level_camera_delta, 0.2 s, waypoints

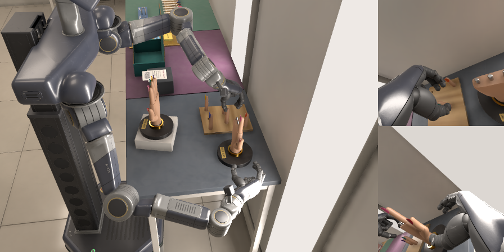R 189 927 774, -6 6 100, 100 0 6, 55, tips 15 12 124, 24 82 126, 6 82 125, -10 41 66, -21 39 60. L 164 892 1052, 2 100 4, -92 3 -39, 35, tips 15 -22 125, 24 -72 125, 6 -72 125, -10 -40 66, -22 -39 60. Base. Camera 1046, 0 69 73, 100 0 0

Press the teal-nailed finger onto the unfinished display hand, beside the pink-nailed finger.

R500500500500500500501t500500500i501500500m500500500r500500499l500500499 L495519545498505502501t500500500i500500500m499500500r500500500l500500500 B500500500
